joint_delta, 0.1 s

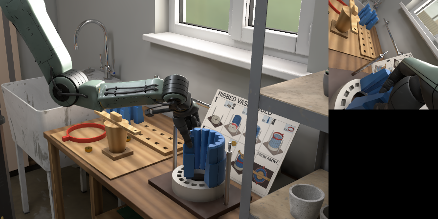R joints 72 21 80 44 -96 -102, 385 -458 223, 20 -18 -96, 84 54 7, 10, tips 20 35 148, 21 74 150, 8 54 76, -13 51 68. Torso joints 831. Camera -701 -1155 814, 75 56 -35, 59 -80 0

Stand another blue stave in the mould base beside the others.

R512548427496500462490t503520494i503480493m500500500r500500500
